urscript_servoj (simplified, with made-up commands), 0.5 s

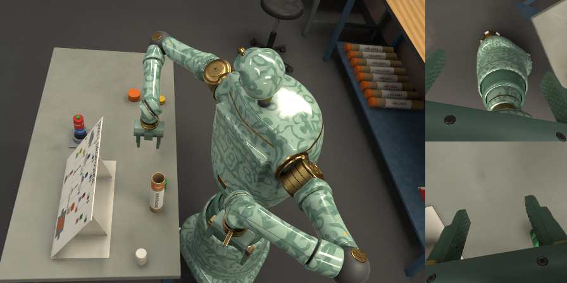R joints 68 77 -87 137 92 -91 28, 306 -304 105, 1 1 -100, -88 47 -1, 64. L joints 137 69 -112 133 -107 113 -135, 344 287 328, 0 0 -100, 36 -93 0, 110. Torso joints 318. Base. Camera 785 649 1409, -42 -50 -76, -85 50 15
right: servoj([1.1807, 1.3503, -1.5253, 2.3986, 1.6070, -1.5940, 0.4934])
right: rq_move(106)
left: servoj([2.3945, 1.2122, -1.9523, 2.3165, -1.8724, 1.9740, -2.3517])
left: rq_move(0)
set_torso([0.318])
set_base([0.000, 0.000, 0.0000])

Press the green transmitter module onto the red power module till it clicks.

right: servoj([1.1702, 0.9275, -1.5964, 2.3907, 1.5732, -1.8005, 0.9733])
left: servoj([2.3943, 1.2126, -1.9520, 2.3175, -1.8719, 1.9735, -2.3507])
set_base([0.000, 0.000, 0.0004])
